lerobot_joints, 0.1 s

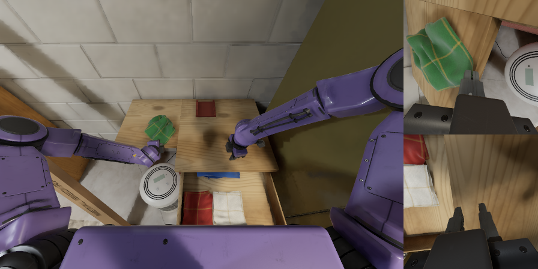R joints 137 14 23 122 -52 -30 -28, 423 -144 945, 9 6 -99, 99 14 9, 30. L joints 105 42 31 116 -150 -60 50, 523 242 865, 69 5 -72, -71 -6 -70, 2. Torso joints 824. Base. Head 0 54. Camera 123 1 1530, 58 0 -81, 0 -100 0
{"right_j1.pos": 137.1, "right_j2.pos": 13.9, "right_j3.pos": 22.6, "right_j4.pos": 122.0, "right_j5.pos": -52.1, "right_j6.pos": -30.3, "right_j7.pos": -27.8, "right_grip.pos": 32, "left_j1.pos": 104.6, "left_j2.pos": 42.4, "left_j3.pos": 30.6, "left_j4.pos": 116.3, "left_j5.pos": -149.8, "left_j6.pos": -59.8, "left_j7.pos": 50.1, "left_grip.pos": 2, "t1.pos": 823.9, "forward.pos": 0.0, "left.pos": 0.0, "turn_left.pos": 0.0, "pan.pos": -0.1, "tilt.pos": 54.4}

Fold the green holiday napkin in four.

{"right_j1.pos": 137.1, "right_j2.pos": 13.9, "right_j3.pos": 22.6, "right_j4.pos": 121.9, "right_j5.pos": -52.1, "right_j6.pos": -30.3, "right_j7.pos": -27.8, "right_grip.pos": 32, "left_j1.pos": 105.1, "left_j2.pos": 42.5, "left_j3.pos": 30.5, "left_j4.pos": 116.7, "left_j5.pos": -149.5, "left_j6.pos": -59.8, "left_j7.pos": 49.9, "left_grip.pos": 0, "t1.pos": 823.9, "forward.pos": 0.0, "left.pos": -0.1, "turn_left.pos": 0.0, "pan.pos": -0.1, "tilt.pos": 54.2}
